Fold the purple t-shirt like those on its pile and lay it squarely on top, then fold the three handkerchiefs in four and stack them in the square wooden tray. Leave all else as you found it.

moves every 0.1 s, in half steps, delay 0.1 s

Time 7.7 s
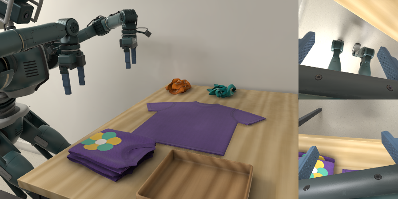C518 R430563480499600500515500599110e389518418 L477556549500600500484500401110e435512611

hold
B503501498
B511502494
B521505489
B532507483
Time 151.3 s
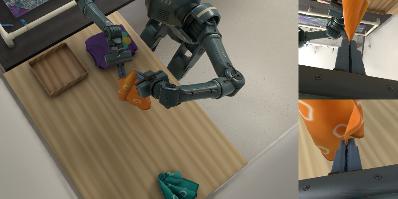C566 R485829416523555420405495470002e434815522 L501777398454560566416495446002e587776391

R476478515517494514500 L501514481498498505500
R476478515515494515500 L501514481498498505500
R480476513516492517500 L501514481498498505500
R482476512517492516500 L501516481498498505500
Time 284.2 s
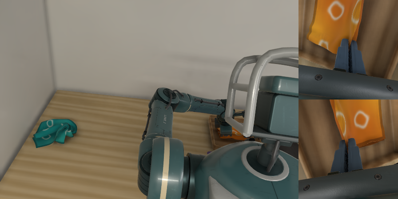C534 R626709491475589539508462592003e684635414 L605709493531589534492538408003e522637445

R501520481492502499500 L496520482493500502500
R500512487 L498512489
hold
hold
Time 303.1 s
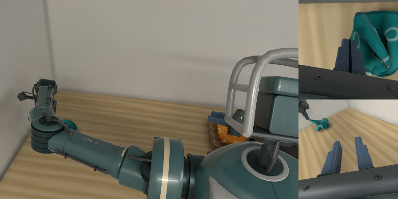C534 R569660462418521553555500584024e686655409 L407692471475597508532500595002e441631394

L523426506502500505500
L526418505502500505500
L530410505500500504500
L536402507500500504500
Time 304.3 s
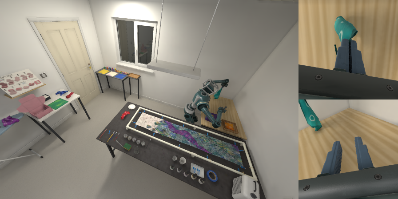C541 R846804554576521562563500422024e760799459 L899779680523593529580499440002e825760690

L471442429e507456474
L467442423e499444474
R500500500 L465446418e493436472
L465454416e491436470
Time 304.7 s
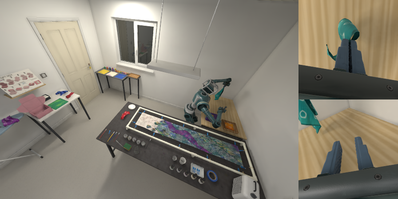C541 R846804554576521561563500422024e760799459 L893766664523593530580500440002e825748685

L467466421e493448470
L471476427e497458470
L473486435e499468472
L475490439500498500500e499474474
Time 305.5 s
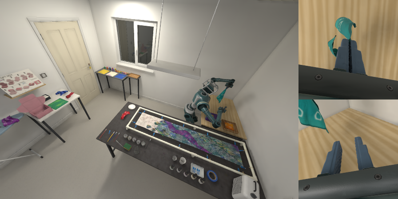C541 R846804554576521562563500422024e760799459 L880758635523592532582500442002e824734672

L476496449500496498500e501480472
L476496451502496498500
L478496455
L480498457502498500500
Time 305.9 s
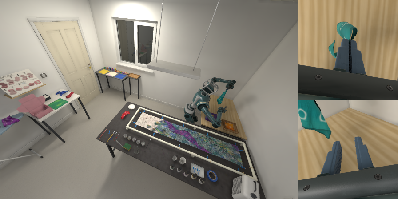C541 R846804554576521561563500422024e760799459 L875757625523591534583500444002e825730666

L482498461502496498500e499482472
L482500463e491478474
L489500478e493484484
L496500494
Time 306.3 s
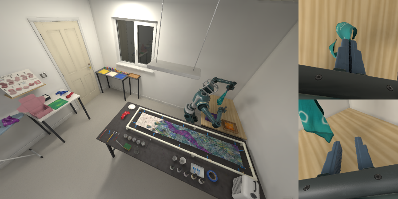C541 R846804553576521562563500422024e760799459 L871757616523591535584500446002e824726661

hold
hold
hold
hold
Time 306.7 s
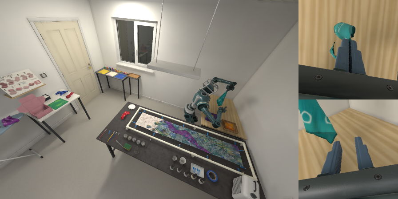C541 R846804554576521562563500422024e760799459 L871756616523591535584500446002e824726661

hold
hold
hold
hold
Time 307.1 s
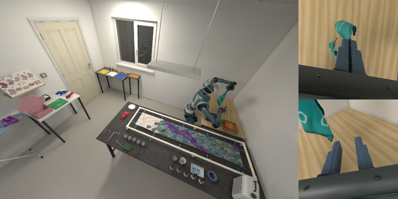C541 R846804554576521562563500422024e760799459 L871756616523591535584500446002e824726661

hold
hold
hold
hold
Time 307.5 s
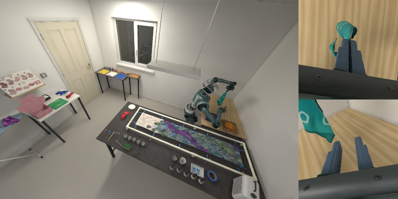C541 R846804554576521562563500422024e760799459 L871756616523591535584500446002e824726661

hold
hold
hold
hold
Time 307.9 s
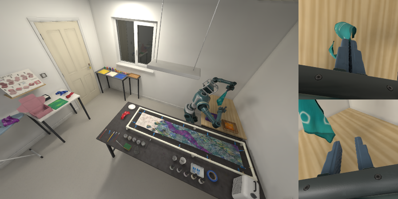C541 R846804554576521562563500422024e760799459 L871756616523591535584500446002e824726661

hold
hold
hold
hold
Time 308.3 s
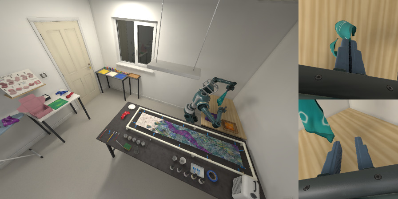C541 R846804554576521562563500422024e760799459 L871756616523591535584500446002e824726661

hold
hold
hold
hold
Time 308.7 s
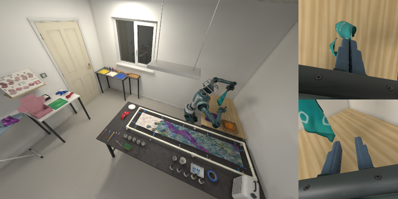C541 R846804554576521562563500422024e760799459 L871756616523591535584500446002e824726661

hold
hold
hold
hold
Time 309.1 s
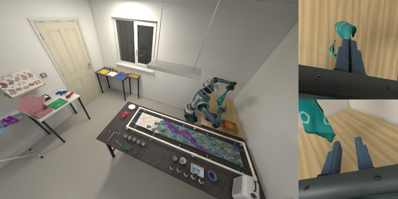C541 R846804554576521562563500422024e760799459 L871756616523591535584500446002e824726661

hold
hold
hold
hold
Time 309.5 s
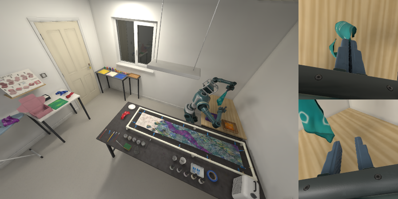C541 R846804554576521562563500422024e760799459 L871756616523591535584500446002e824726661

hold
hold
hold
hold
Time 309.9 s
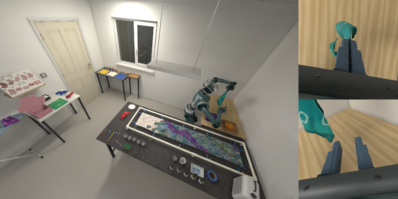C541 R846804554576521562563500422024e760799459 L871756616523591535584500446002e824726661

hold
hold
hold
hold
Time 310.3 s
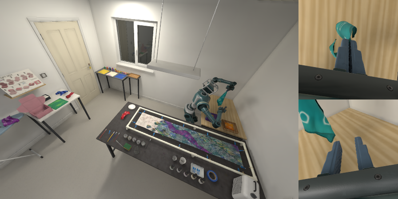C541 R846804554576521562563500422024e760799459 L871756616523591535584500446002e824726661

hold
hold
hold
R509502516500494498500 L500500500500508500500
R519504533500490498500e533516521 L500500500500518500500
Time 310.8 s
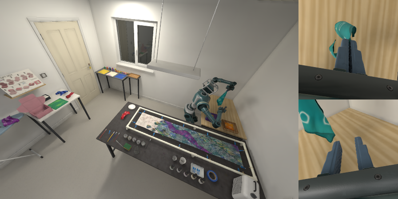C541 R847804555575521563564500423024e761799460 L871756616524591535583500444002e824726662

R524506541500490500500 L500500500500524500500
R524504539500490500500 L500500500500524500500
R524502539500490498500 L500500500500524500500
R522506539502490500500 L500498500500522500500
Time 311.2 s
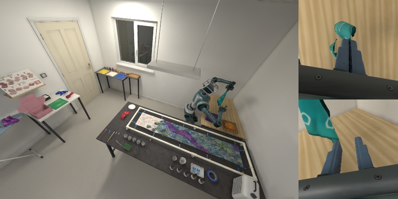C541 R852805563570520568570500428024e770801465 L871757616529591530571500430002e823728665

R522504539502490500500 L500498500500522500500
R522504537500490500500 L500500500500524500500
R524504539500490498500 L500500500500524500500
R524506539500490498500e539478524 L500500500500524500500
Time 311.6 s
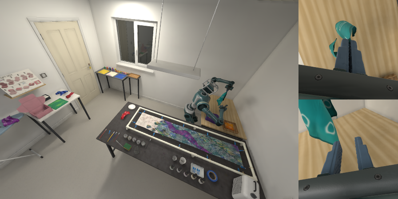C541 R857806572565519574575500434024e778799470 L871756616534591525558500419002e823730669

R524506537500490500500 L500500500500522500500
R522504537500490500500 L500500500500522500500
R522504539502490500500 L500500500500524500500
R524504539502490500500 L500500500500522500500e493506516
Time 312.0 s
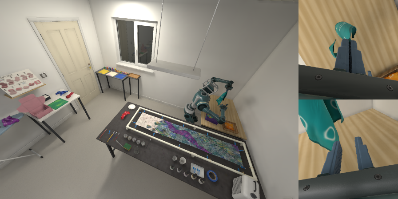C541 R862807580559519579580500440024e786793475 L871756616538591518543500410002e823732672

R524504537500490500500 L500500500500514500500
R522504537500490498500
R522504539500490498500
R522504539500490500497
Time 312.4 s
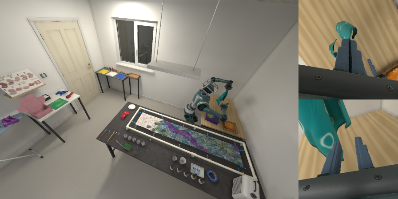C541 R867809589553518583584500446024e794785483 L871756616539591516537500407002e822732673

R524504539500490500500
R523504535500490500500
R513502521
R504500508
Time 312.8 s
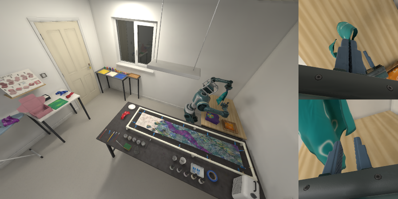C541 R871809596547518586588500452021e800776492 L871756616539591516538500407002e822732673

hold
L500500500
hold
hold
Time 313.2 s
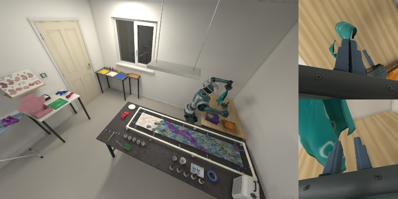C541 R871809596548518586588500452021e800776493 L871756616539591516538500407002e822732673

hold
hold
hold
hold
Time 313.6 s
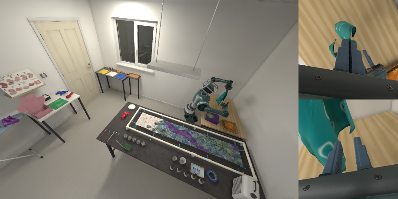C541 R871809596548518586588500452021e800776492 L871756616539591516538500407002e822732673

hold
hold
hold
hold
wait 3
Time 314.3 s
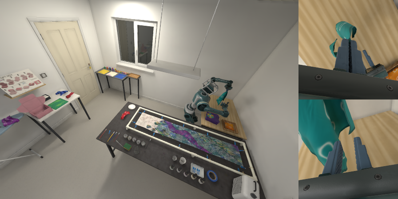C541 R871809596548518586588500452021e800776492 L871756616539591516538500407002e822732673

hold
hold
hold
hold
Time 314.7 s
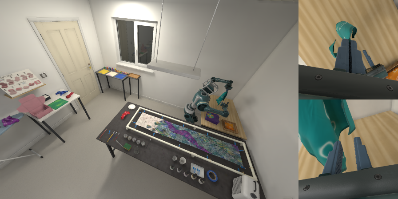C541 R871809596548518586588500452021e800776492 L871756616539591516538500407002e822732673

hold
hold
hold
hold
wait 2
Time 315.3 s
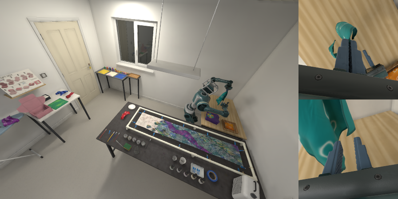C541 R871809596548518586588500452021e800776492 L871756616539591516538500407002e822732673

hold
hold
hold
hold
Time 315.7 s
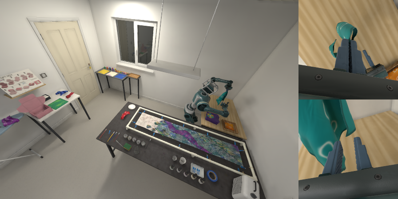C541 R871809596548518586588500452021e800776492 L871756616539591516538500407002e822732673

hold
R505502512502504500500
R511504524502508500500
R515504531500510500500
R515502529500510500500
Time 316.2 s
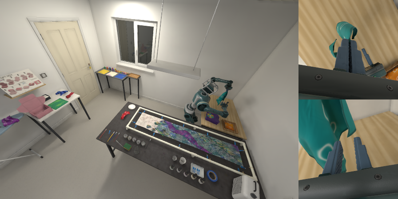C541 R873810599551517585586500449021e801784495 L871756616539591516538500407002e822732673

R513504527500510500500
R515504527500508500500
R519504529500506500500
R521506531
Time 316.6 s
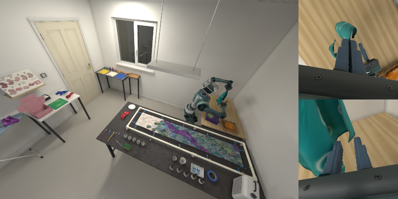C541 R876810605556517581582500443021e802794500 L871756616539591516538500407002e822732673

R519506527
R515504521
R508502510
hold
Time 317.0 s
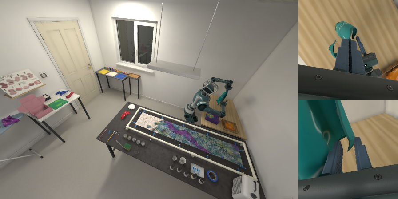C541 R879811611556517581582500443021e804793506 L871756616539591516538500407002e822732673

hold
R500500500500500500492
hold
hold
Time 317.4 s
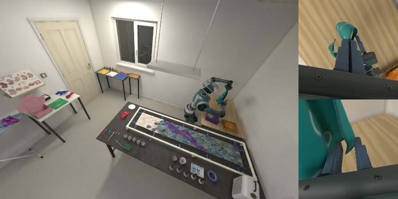C541 R879811611556517581582500443020e804794506 L871756616539591516538500407002e822732673

hold
R500500500500500500495
hold
hold
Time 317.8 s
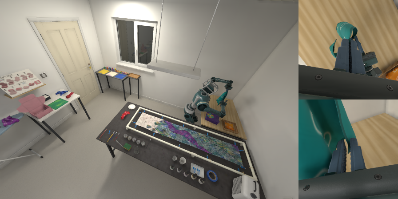C541 R879811611556517581582500443007e804794506 L871756616539591516538500407002e822732673

hold
R500500500500500500495
hold
hold
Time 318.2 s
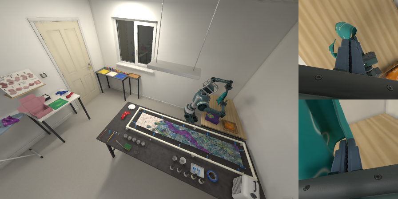C541 R879811611556517581582500443002e804793506 L871756616539591516538500407002e822732673

hold
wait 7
Re498514502
R498500496498500500500 L500500500500504500500
R491500488492498504500e499484486 L496502502498516498500
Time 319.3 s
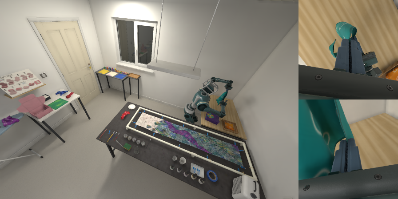C541 R879812611556518581582500443002e804795506 L871756616539591516537500407002e822732673

R483498481486498507500e499458476 L494504504496528496500
R479496477484498509500e499444474 L492502506496532496500
R479494477484498509500e497442476 L492502506496532498500
R479496477484496509500e499440484 L494504504496530498500
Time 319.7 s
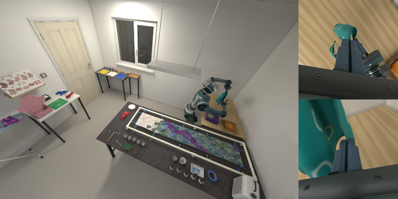C541 R875811606554530579583499444002e803785501 L869757617544590504516497401002e821737680

R479496479484496509500e495440484 L494506506496532498500e495512518
R479494479486498509500 L494508506498532496500
R479494477486498509500 L494508506496532496500
R479494475484498509500e491474484 L494508506496530498500
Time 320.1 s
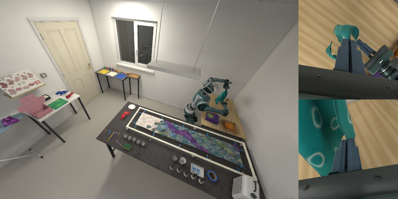C541 R872810602550541576584498446002e802777498 L868758618545589494495495400002e819740685

R479492477484496507500 L494508504496530498500
R477492477484496507500 L496508504498532498500
R477490475486498509500 L496508506498532496500
R477490475486498509500 L496510508496530496500
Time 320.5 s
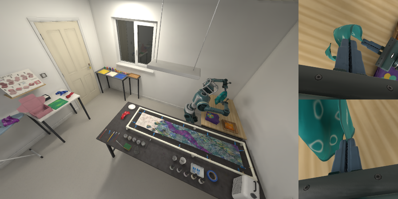C541 R866808596545554571585497448002e800770494 L867760619544588480469493405002e818749691

R477488475484498509500 L496512510496530498500
R477488475484498509500 L496514510496532498500
R477486475484498509500 L496514508496532496500
R477486475484496507500 L496514506498530496500
